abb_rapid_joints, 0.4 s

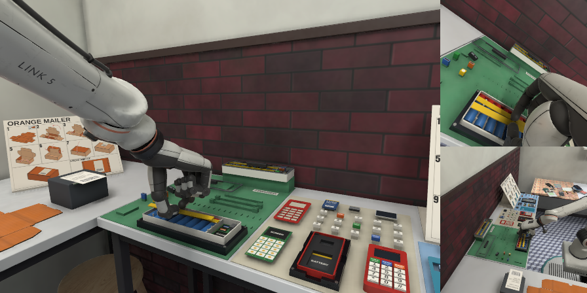R joints -18 -15 130 -39 32 37, 534 120 42, 9 1 -100, 99 -6 9, 0, tips 24 53 155, 26 80 157, 9 63 92, -15 60 81, -31 59 74. Torso joints 291. Base. Camera 97 -271 309, 83 53 -20, 53 -85 -3
MoveAbsJ [-18.2,-14.8,130.4,-39.1,32.0,36.7], vmax, fine, tool0;
g_MoveTo 0.0;
Set_thumb [24.1,52.8,155.0];
Set_index [26.3,80.1,156.6];
Set_middle [8.8,62.6,91.9];
Set_ring [-14.6,60.0,81.1];
Set_little [-31.1,59.0,73.9];
Set_torso [291.4];
Set_base [0.0,0.0,0.0];

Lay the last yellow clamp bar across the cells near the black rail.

MoveAbsJ [-18.1,-15.2,130.4,-38.3,33.3,34.9], vmax, fine, tool0;
g_MoveTo 0.5;
Set_thumb [25.0,56.9,152.8];
Set_index [26.6,76.7,154.6];
Set_middle [8.7,62.2,92.5];
Set_ring [-14.7,59.8,81.2];
Set_little [-30.5,59.0,73.8];
